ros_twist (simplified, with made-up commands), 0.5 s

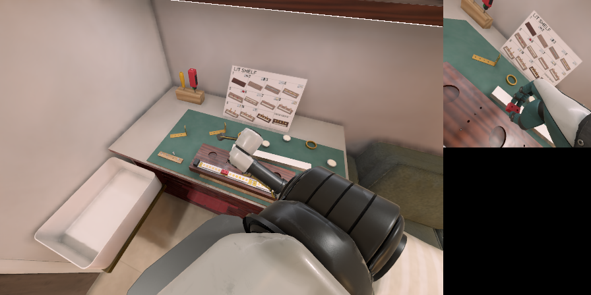R 347 -412 118, 3 -4 -100, 64 -77 5, 14, tips 15 32 124, 24 60 126, 6 61 125, -10 43 56, -22 42 51. Base. Head -38 52. Camera 52 -51 711, 48 -38 -79, -61 -79 0

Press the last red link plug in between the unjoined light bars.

twist: {linear: {x: 0.005, y: -0.004, z: -0.005}, angular: {x: 0.00, y: 0.00, z: 0.00}}
gripper: {position: 0.000}
thumb: {thumb_x: 0.000, thumb_y: 0.000, thumb_z: 0.000}
index: {index_x: 0.000, index_y: 0.000, index_z: 0.000}
middle: {middle_x: 0.000, middle_y: 0.000, middle_z: 0.000}
ring: {ring_x: 0.000, ring_y: 0.000, ring_z: 0.000}
little: {little_x: 0.000, little_y: 0.000, little_z: 0.000}
cmd_vel: {linear: {x: -0.026, y: 0.037}, angular: {z: -0.057}}
head: {pan: 0.00, tilt: 0.00}
